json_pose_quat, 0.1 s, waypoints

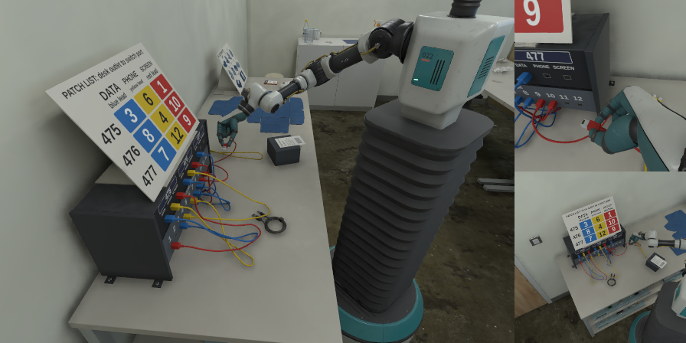R 472 -484 130, 43 45 -78, 65 -76 -8, 2, tips 18 35 124, 16 59 125, 7 45 63, -10 43 56, -22 42 51. Base. Camera 962 351 683, -49 -65 -58, -79 61 0
{"arm": {"position": [0.472, -0.484, 0.130], "rotation": [0.150, -0.889, -0.315, -0.297], "gripper": 0.002, "thumb": [0.018, 0.035, 0.124], "index": [0.016, 0.059, 0.125], "middle": [0.007, 0.045, 0.063], "ring": [-0.010, 0.043, 0.056], "little": [-0.022, 0.042, 0.051]}, "base": [0.000, 0.000, 0.000]}

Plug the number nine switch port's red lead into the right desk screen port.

{"arm": {"position": [0.480, -0.476, 0.133], "rotation": [0.102, -0.920, -0.211, -0.315], "gripper": 0.000, "thumb": [0.017, 0.045, 0.121], "index": [0.018, 0.049, 0.121], "little": [-0.021, 0.041, 0.051]}, "base": [0.000, 0.000, -0.001]}
